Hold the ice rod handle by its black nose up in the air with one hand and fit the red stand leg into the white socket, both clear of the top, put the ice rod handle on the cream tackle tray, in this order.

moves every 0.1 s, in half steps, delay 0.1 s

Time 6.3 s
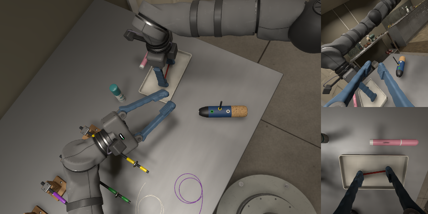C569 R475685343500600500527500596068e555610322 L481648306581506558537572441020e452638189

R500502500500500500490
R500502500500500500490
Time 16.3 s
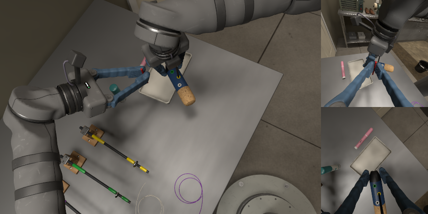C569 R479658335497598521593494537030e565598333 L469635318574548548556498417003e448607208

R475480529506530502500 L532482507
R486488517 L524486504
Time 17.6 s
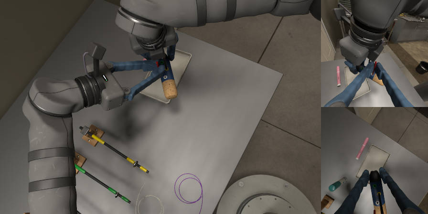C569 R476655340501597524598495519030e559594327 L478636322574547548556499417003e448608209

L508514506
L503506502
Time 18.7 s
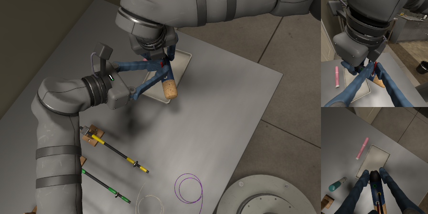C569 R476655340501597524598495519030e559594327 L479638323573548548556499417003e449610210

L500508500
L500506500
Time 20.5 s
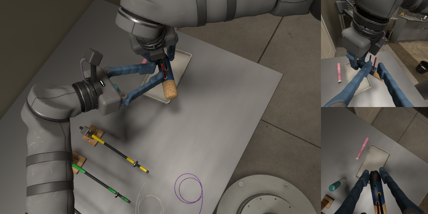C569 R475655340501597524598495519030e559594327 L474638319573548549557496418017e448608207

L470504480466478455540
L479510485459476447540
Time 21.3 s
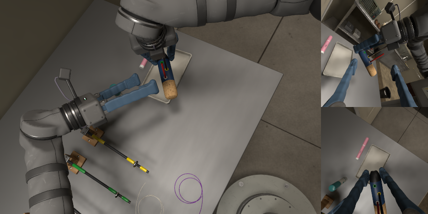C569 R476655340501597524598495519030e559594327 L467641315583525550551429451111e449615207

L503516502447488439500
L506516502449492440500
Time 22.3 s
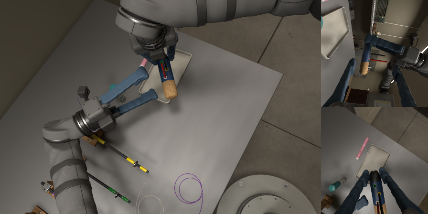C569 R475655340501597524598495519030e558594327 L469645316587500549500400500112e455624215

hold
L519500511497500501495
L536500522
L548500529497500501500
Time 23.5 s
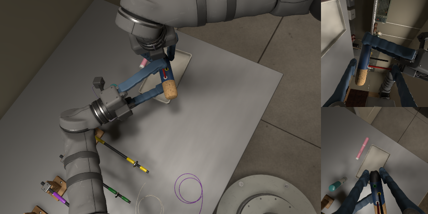C569 R475655340501597524598495519030e558594327 L480645322587501549500400502107e456626215

hold
hold
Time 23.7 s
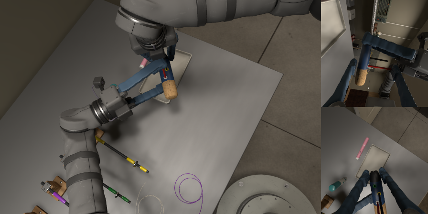C569 R475655340501597524598495519030e559594327 L480645322587501549500400502100e456626215

hold
L500500500503500499500
L501502498504500501495
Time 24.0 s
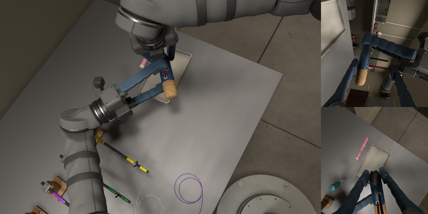C569 R476655340501597524598495519030e558594327 L480645322587501549500400502097e456626215

L501504498
L501504498502500501460
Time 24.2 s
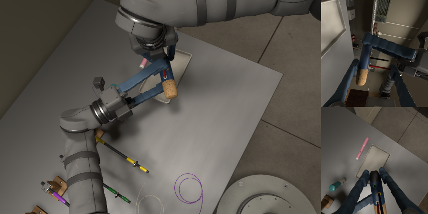C569 R476655340501597524598495519030e558594327 L480645322587501549500400501094e456626215

L500506500500500500460
L500504500500500500460
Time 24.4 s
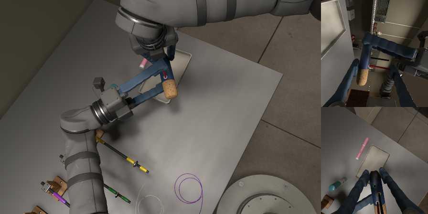C569 R476655340501597524598495519030e558594327 L480645322587501549501400500090e456626215

L500502500500500500460
L500502500500500500460
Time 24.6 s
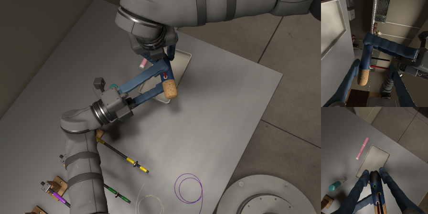C569 R476655340501597524598494519030e558594327 L480646322587501549501400501086e456626215

L500502500500500500460
hold
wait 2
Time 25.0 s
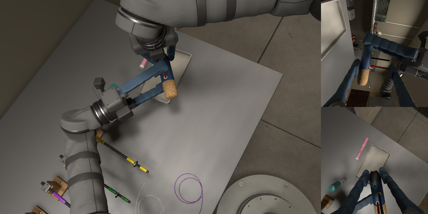C569 R476655340501597524598494519030e558594327 L480646322587501549501400501086e456626216

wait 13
L500500500501500498516
hold
hold
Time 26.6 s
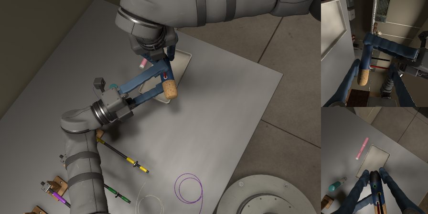C569 R476655340501597524598494519030e558594327 L480646322587501549501400500086e456626216

hold
hold
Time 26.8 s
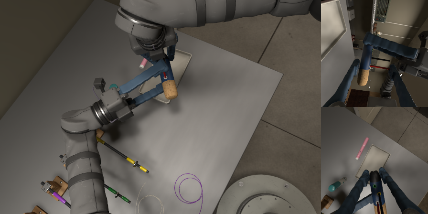C569 R475655340501597524598494519030e558594327 L480646322587501549501400500100e456627216

hold
L498500499
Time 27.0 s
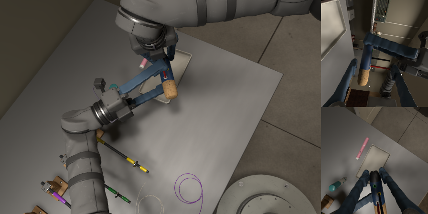C569 R475655340501597524598495519030e559594327 L480646322587500549500400500102e456627216

L486500493
L468500483
L447500471
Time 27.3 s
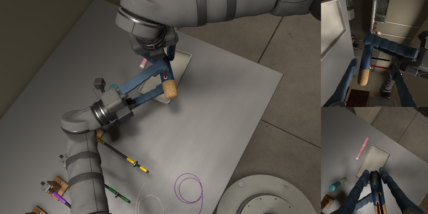C569 R476655340501597524598495519030e559594327 L480646322587500549500400500102e456627216

L432498461
R502508508500506500500 L426492452
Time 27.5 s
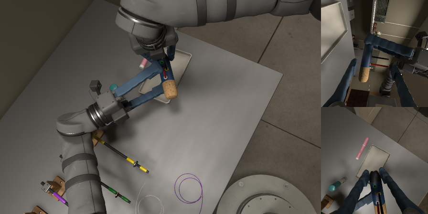C569 R475655340501597524598495519030e559594327 L476646320587500549500400500102e456626215

R502518521500516500500 L428484446497500501500
R505522538500530500500e488500489 L433478442
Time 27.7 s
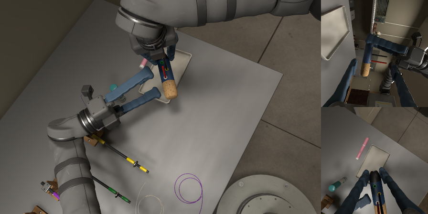C569 R476655340501597524598495518030e559594327 L470646316587500549500400500102e455625215

R506522551500540500500 L439476444
R507516553503544499500 L446478448498502499500
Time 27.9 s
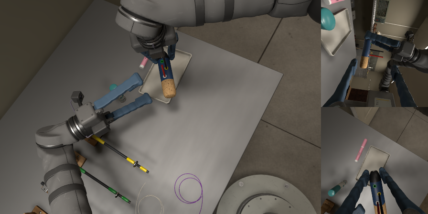C569 R476657343502597524599495512030e558595326 L464644311587501550501400501102e454623212

R506516551503542499500 L456480458
R507534546504542501500 L470486472
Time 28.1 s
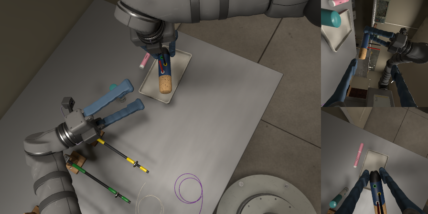C569 R476659348506597523600494499030e556595325 L460642307587501549501400501102e452622210

R507556546504540501500
R505576538504530501500 L495498497498500499500
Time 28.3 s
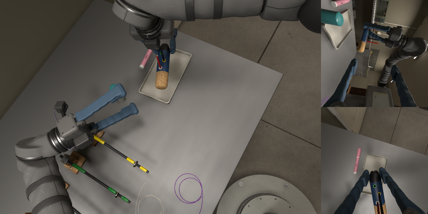C569 R477660351509597523599494488030e554596322 L456641304587501549500400502102e451621209

R503582527503518499500
R501576513
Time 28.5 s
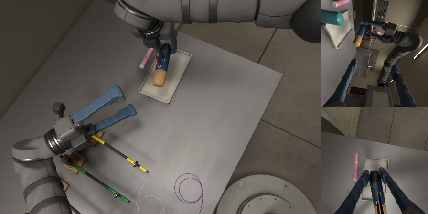C569 R478666355511597523597494477030e551599320 L456641304587501549500400502102e451621210

R498566506
R498544503
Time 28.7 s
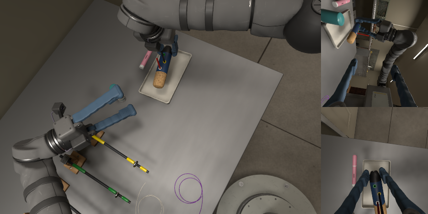C569 R478673356512597523596494474030e550603318 L456641304587501549500400502102e451621210

hold
R500506500
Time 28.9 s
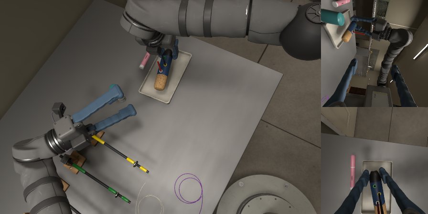C569 R478678357512596523596494474030e549606316 L456641304587501549500400502102e451621210

hold
hold
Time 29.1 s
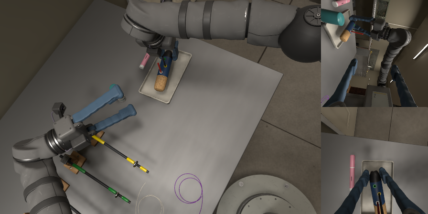C569 R477678357512596524596494474030e549606316 L456641304587501549500400502102e451621210

hold
R501510498500504500500
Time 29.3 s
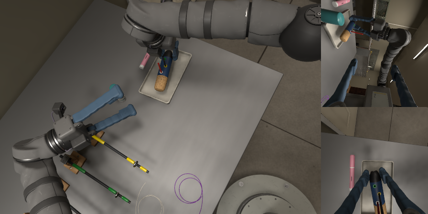C569 R478678357512596524596495474030e549606316 L456641304587501549500400502102e451621210

R504520498500508500500
R504526498500510500500
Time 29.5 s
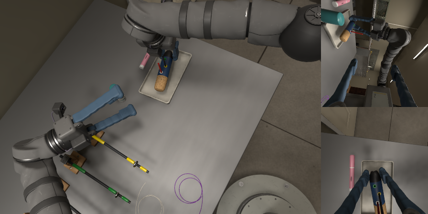C569 R478679357512596523596495473030e549606316 L456641304587501549500400502102e451621210

R504524498500510500500
R503520499499508502500
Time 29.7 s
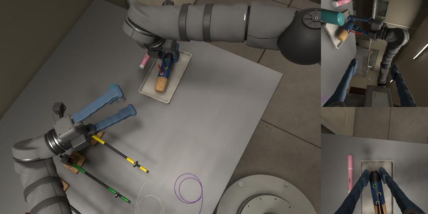C569 R478681356513596523595494470030e549608315 L456641304587501549500400502102e451621210

R503516499500508500518
hold
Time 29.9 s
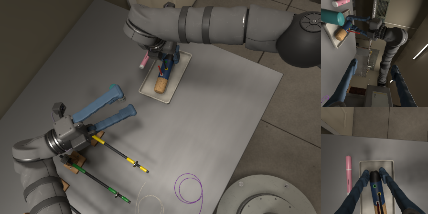C569 R478683356513597523595495468030e548609315 L456641304587501549500400502102e451621210

R501506498500502500500
hold
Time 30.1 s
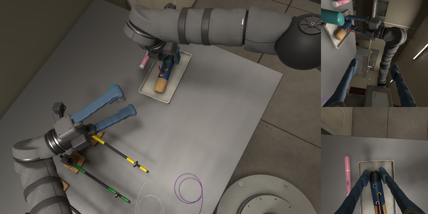C569 R479684356514596522594495466037e548609314 L456641304587501549500400502102e451621210

hold
hold
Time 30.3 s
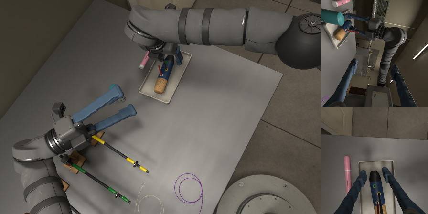C569 R479684356513597522594495466048e548609314 L456641304587501549500400502102e451621210

hold
hold
R500482500
